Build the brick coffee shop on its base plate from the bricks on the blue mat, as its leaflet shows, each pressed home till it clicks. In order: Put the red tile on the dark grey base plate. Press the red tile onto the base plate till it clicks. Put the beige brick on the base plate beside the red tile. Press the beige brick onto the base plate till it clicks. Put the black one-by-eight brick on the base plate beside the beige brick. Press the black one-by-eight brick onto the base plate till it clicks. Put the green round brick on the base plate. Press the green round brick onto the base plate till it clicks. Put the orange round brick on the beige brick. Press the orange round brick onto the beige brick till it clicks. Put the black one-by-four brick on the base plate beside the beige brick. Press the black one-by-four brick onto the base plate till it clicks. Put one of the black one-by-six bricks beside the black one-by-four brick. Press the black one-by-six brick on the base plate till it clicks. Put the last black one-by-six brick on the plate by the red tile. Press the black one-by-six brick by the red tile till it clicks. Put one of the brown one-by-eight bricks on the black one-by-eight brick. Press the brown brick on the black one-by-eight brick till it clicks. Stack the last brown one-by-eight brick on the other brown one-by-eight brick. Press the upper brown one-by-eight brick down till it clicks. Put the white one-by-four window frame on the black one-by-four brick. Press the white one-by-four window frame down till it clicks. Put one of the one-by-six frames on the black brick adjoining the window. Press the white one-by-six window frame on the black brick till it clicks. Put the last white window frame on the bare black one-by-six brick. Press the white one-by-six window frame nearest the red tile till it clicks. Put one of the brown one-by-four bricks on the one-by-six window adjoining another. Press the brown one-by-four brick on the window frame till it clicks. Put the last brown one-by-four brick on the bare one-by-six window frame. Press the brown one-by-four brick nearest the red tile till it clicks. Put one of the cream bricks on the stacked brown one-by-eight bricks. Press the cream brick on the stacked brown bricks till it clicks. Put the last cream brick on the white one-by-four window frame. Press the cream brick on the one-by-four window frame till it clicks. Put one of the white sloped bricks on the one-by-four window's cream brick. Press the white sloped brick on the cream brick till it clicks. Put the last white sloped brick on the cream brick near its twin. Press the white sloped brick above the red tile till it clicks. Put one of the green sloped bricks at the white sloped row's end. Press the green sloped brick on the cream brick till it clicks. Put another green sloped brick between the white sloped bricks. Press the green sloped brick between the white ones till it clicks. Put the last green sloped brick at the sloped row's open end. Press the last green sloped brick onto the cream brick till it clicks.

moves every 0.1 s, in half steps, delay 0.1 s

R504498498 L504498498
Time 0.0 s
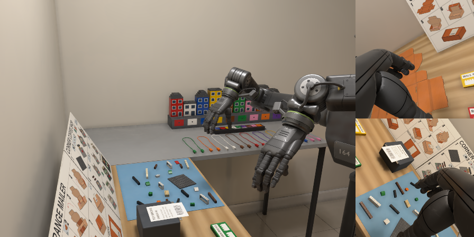C516 R545584516500600500421500439081t513490603i518589604m503590605r489590602l476588586e602572586 L558573401500600500579500561081t513510603i518411604m503410605r489410602l476412586e646522384

R502494499 L504494500
R502484499e500486500 L504486500e498488501
R503470501e500472500 L503470501e498472501
R504454500e500454500 L502456499e498456501
R504442500e497446499 L504442498e498448501
R504432498e495442498 L504434498e499444503
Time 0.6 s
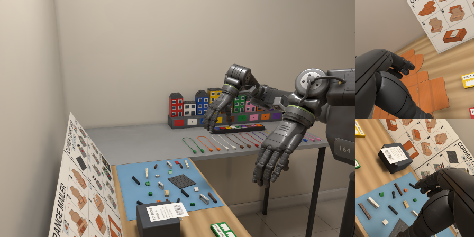C516 R545580516500600500421500439081t513490603i518589604m503590605r489590602l476588586e602569586 L558569401500600500579500561081t513510603i518411604m503410605r489410602l476412586e647518384

R502436499e495444498 L504434498e499444503
R502440499e497446499 L503440501e499446503
R503446501e500446500 L503446501e498448501
R504446500e500446500 L504446500e498448501
R504446500e500446500 L504446498e498448501
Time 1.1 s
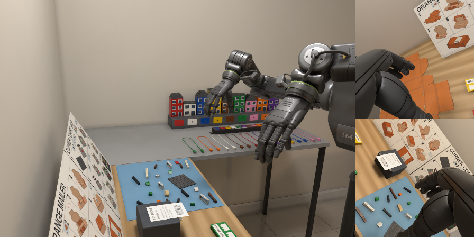C516 R545567516500600500421500439081t513490603i518589604m503590605r489590602l476588586e601557586 L558556401500600500579500561081t513510603i518411604m503410605r489410602l476412586e647506384

R504446498e500448500 L504446498e498448501
R504444498e498446501 L504446498e498448501
R502444499e498446501 L504446500e498448501
R503446501e500448500 L504448500e498450501
R504448500e500448500 L504448500e498450501
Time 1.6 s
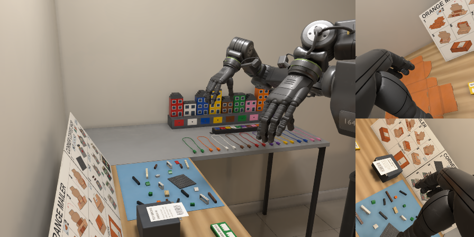C516 R545556516500600500421500439081t513490603i518589604m503590605r489590602l476588586e601546586 L558545401500600500579500561081t513510603i518411604m503410605r489410602l476412586e647495384

R504452500e500450500 L502450499e498452501
R504458498e503452501 L502458499e496454500
R504472498e505462502 L504472498e496466500
hold
hold
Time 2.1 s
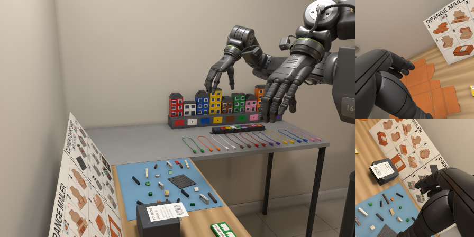C516 R545546516500600500421500439081t513490603i518589604m503590605r489590602l476588586e602535586 L558535401500600500579500561081t513510603i518411604m503410605r489410602l476412586e646485384

hold
hold
B502498498
B507491491
B514481482
B521470472
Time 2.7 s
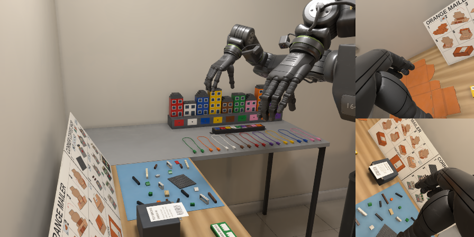C516 R545546517500600500420500440081t513490603i518589604m503590605r489590602l476588586e602534587 L557535402500600500580500560081t513510603i518411604m503410605r489410602l476412586e644484384

B528461464
B533453456
L494500507 B536448452
B537445449
B538445448
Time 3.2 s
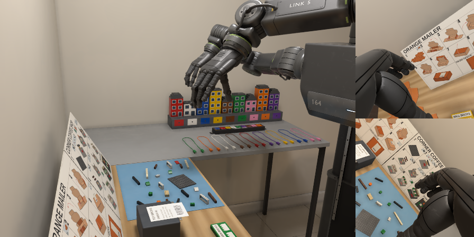C516 R526546542501600500413500451081t513490603i518589604m503590605r489590602l476588586e592534604 L522535427500600500587500549081t513510603i518411604m503410605r489410602l476412586e607484398

B537446449
R506496499 B535450453
B531455458
B526463465
B520472473
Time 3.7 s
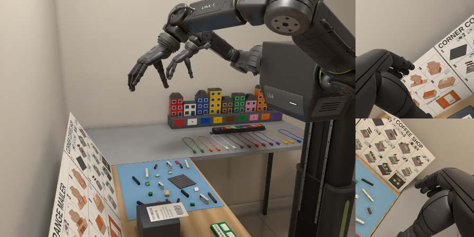C516 R508546579501600500406500467081t513490603i518589604m503590605r489590602l476588586e584534628 L483535466501600500594500533081t513510603i518411604m503410605r489410602l476412586e563484422

B513483483
B506492493
hold
hold
hold
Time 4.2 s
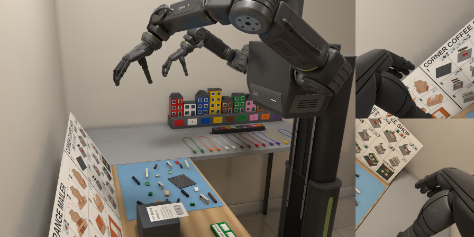C516 R504546591500600500404500472081t513490603i518589604m503590605r489590602l476588586e582534636 L473535479500600500596500528081t513510603i518411604m503410605r489410602l476412586e550484430

hold
hold
hold
L505498496
hold
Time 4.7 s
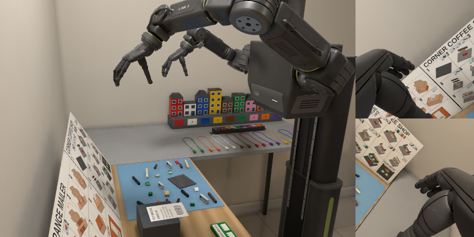C516 R504546591501600500404500472081t513490603i518589604m503590605r489590602l476588586e582534635 L473535480500600500596500528081t513510603i518411604m503410605r489410602l476412586e550484431

hold
hold
hold
hold
Ri499500500m500494500r500499500
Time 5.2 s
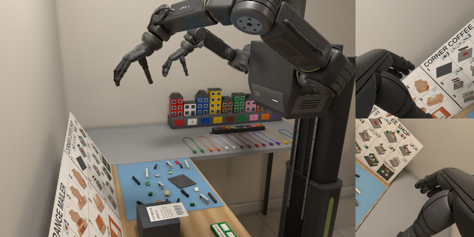C516 R504546591500600500404500472081t513490603i518589604m503590605r489590602l476588586e582534635 L473535479500600500596500528081t513510603i518411604m503410605r489410602l476412586e550484431

Ri497500500m500472495r500483501l501493503
Ri496500500m501453477r501456489l503469505
Ri496500500m502456463r502447464l506449489
Rm502475466r502463455l505454465
Rr501487465l504476460
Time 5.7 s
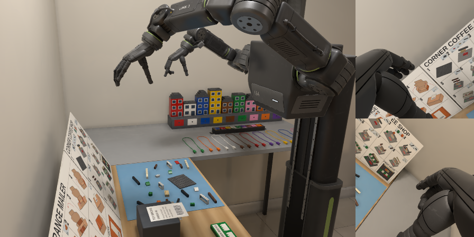C516 R504546591500600500404500472065t513490603i514589604m504544585r490547591l478557590e582534635 L473535479500600500596500528081t513510603i518411604m503410605r489410602l476412586e550484431

Rm500498493l501496475
Rm500500495r500500496l500501491
Rr500500498
hold
R503502497500498500500l500500499
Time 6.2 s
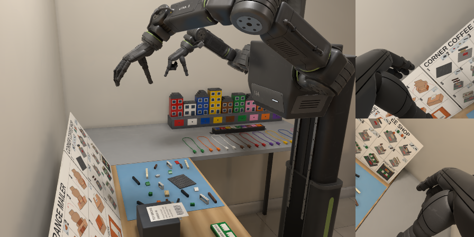C516 R504546591500600500404500472060t513489603i513588604m505537563r491534556l482533551e582534635 L473535479500600500596500528081t513510603i518411604m503410605r489410602l476412586e550484431

R503508497499494498500
R502516495500490496500e493510499
R501522493500486496500e490520498
R502528488500482496500e488526497
R500534485498478494500e488528497
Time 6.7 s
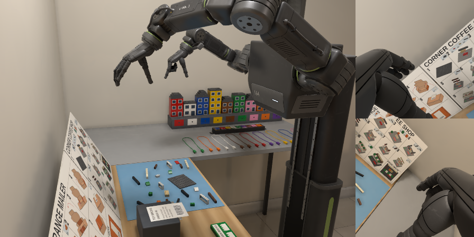C516 R504548590502600500405502468061t513489603i513588604m505537562r491534555l482533550e582536635 L473535479500600500596500528081t513510603i518411604m503410605r489410602l476412586e550484431

R500540480498472494500e484530494
R501544476497468493500e480532493
R501548471498462494500e476536490
R500554465498458494500e471538488
R499558457498454494500e469538489
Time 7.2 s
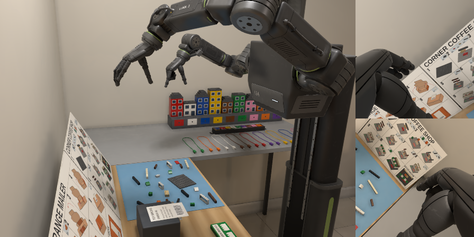C516 R503557586507600499414506449061t513489603i513588604m505537562r491534555l482533550e578542634 L473535479500600500596500528081t513510603i518411604m503410605r489410602l476412586e550484431

R499560451497448497500e463542485
R500560444495444498500e457542481
R501560436496438500500e452542479
R503560429494434502500e449540476
R504562422493430505500e446536475
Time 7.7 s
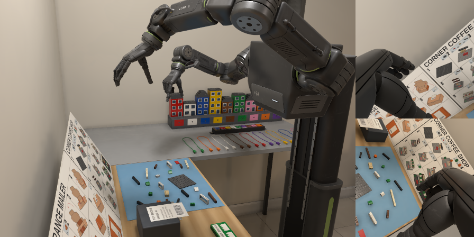C516 R503570576510599500440506420061t513489603i513588604m505537562r491534555l482533550e571551631 L473535479500600500596500528081t513510603i518411604m503410605r489410602l476412586e550484431

R506560417493426505500e441534473
R509558414492424508500e437528470
R513556412493420509500e435524469
R515554413492418512500e434518467
R519552418493416514500e431510466
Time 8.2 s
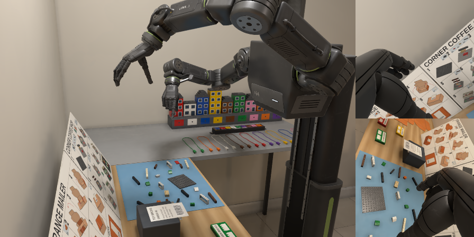C516 R503583559506600500489501401061t513489603i513588604m505537562r491534555l482533550e558558625 L473535479500600500596500528081t513510603i518411604m503410605r489410602l476412586e550484431

R522550423494416516500e429502467
R525550431494416516500e429494467
R524550440495416515500e431488466
R525550450497418512500e431480466
R524548464497420512500e435472469
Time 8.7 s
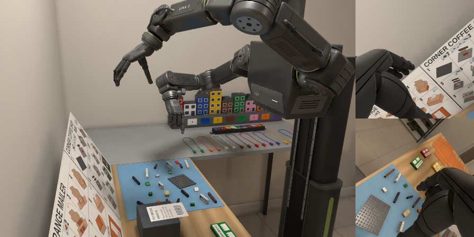C516 R507594543496600497549499413061t513489603i513588604m505537562r491534555l482533550e543558618 L473535479500600500596500528081t513510603i518411604m503410605r489410602l476412586e550484431

R524548479498422512500e440466471
R519548494500424511500e446462475
R517546508501428508500e448456474
R512544523505432507500e451450477
R507538536506436504500e457448481
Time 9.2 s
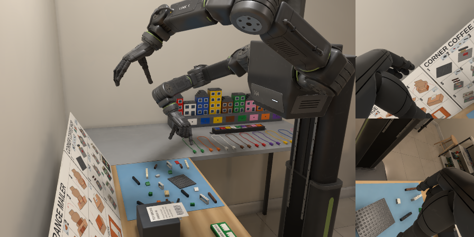C516 R510605539491599492588504453061t513489603i513588604m505537562r491534555l482533550e531551612 L473535479500600500596500528081t513510603i518411604m503410605r489410602l476412586e550484431

R502534547506442504500e465448484
R498530557507446501500e470448487
R497526564508452499500e473444488
R495520570508456499500e478448490
R492514573509462496500e484450494
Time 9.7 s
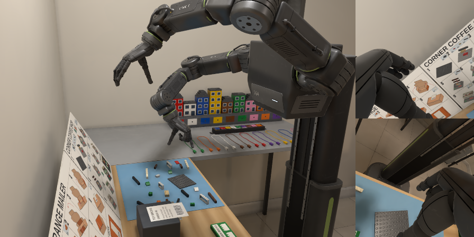C516 R510613549492599492600507494061t513489603i513588604m505537562r491534555l482533550e524540610 L473535479500600500596500528081t513510603i518411604m503410605r489410602l476412586e550484431

R491508576509466496500e487448495
R491504576509470496500e489454494
R492502573507474497500e491458495
R494498568507478495500e495462498
R496496562507482495500e496466500
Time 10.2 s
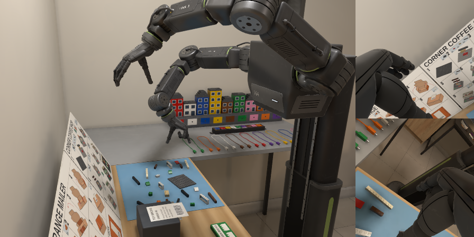C516 R508615565496600496598505520061t513489603i513588604m505537562r491534555l482533550e522529609 L473535479500600500596500528081t513510603i518411604m503410605r489410602l476412586e550484431

R497494554507486495500e497470497 Le496504502
R496494547506490498500e499476498
R497494538504492498500e499480498
R499494529504494498500e499484498
R502494519e499488498
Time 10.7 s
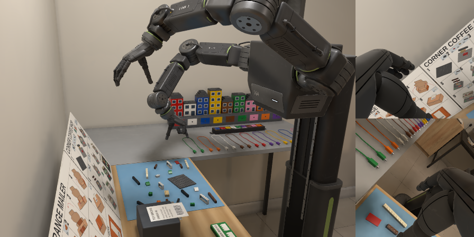C516 R507614577499600499596501530061t513489603i513588604m505537562r491534555l482533550e522523610 L473535479500600500596500528081t513510603i518411604m503410605r489410602l476412586e550484431

R502496510502496499500
hold
hold
hold
hold
hold
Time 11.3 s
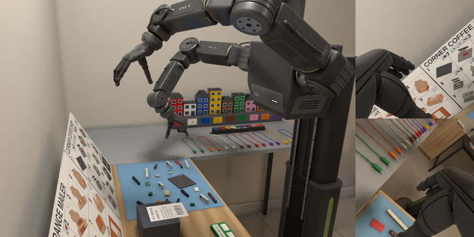C516 R506614579500600500595500532061t513489603i513588604m505537562r491534555l482533550e522521610 L473535479500600500596500528081t513510603i518411604m503410605r489410602l476412586e550484431

R506498498
R506496498
hold
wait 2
R504522498t500503501i500497501
R502550499t500508501i500492498
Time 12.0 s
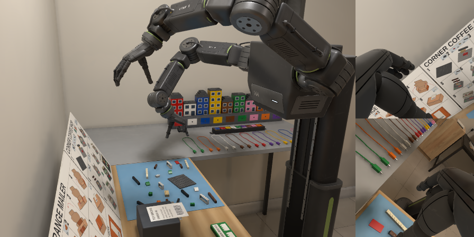C516 R507613579500600500595500532060t513489603i513588604m505537562r491534555l482533550e522521610 L473535479500600500596500528081t513510603i518411604m503410605r489410602l476412586e550484431

R502582499t500511497i500488493
R501600497t500511493i500488489
R501600497501502502500t500511488i500490488e479568466
R504584498t500511489i500490493e486564471
R504552500t501512493i501490497e496544486
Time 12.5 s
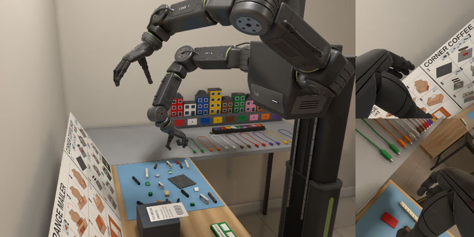C516 R507631579500600500595500532035t513506596i513569593m505537562r491534555l482533550e518530604 L473535479500600500596500528081t513510603i518411604m503410605r489410602l476412586e550484431

R504524500t501511496i501491499
Rt501508499
Rt500503500i501495500
hold
Rt500499500
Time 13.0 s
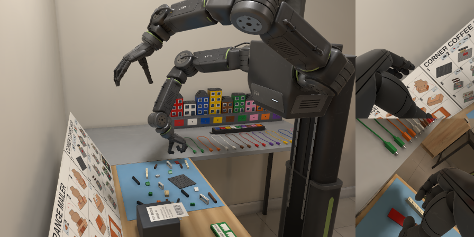C516 R507636579500600500595500531017t514518591i514558592m505537562r491534555l482533550e517536602 L473535479500600500596500528081t513510603i518411604m503410605r489410602l476412586e550484431

Rt500502500
Rt501503500
R504510498t500501499i500498499
R501526497500498500500t500504498i500495498m500500498r500500498l500500498
R501542497t500502500i500501500m500499500r500500501l501500500e497540484
